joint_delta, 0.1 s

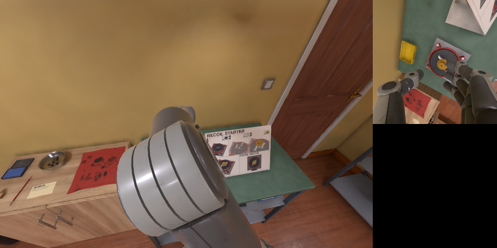R joints -86 28 -66 116 31 47 129, 524 283 236, 26 16 -95, -78 -55 -31, 50, tips 0 -39 176, 30 34 178, 0 34 178, -30 34 178. Torso joints 795. Base. Camera 23 168 851, 74 11 -66, 14 -99 0

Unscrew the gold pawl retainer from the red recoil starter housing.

R575587565403448636477496t500504500i500498500m500498500r500498500 B500500500
